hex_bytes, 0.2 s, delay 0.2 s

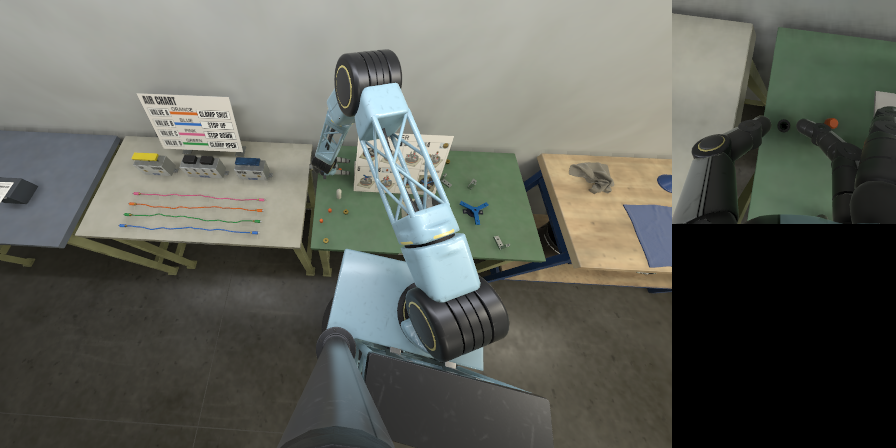R -59 1018 738, -4 86 51, 100 2 4, 34, tips 0 -30 176, 30 120 161, 0 27 178, -30 120 161. Camera 1071, 0 92 38, 100 0 0

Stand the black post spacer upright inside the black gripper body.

7E080A833800800800C77800800800800800800800800800800800800
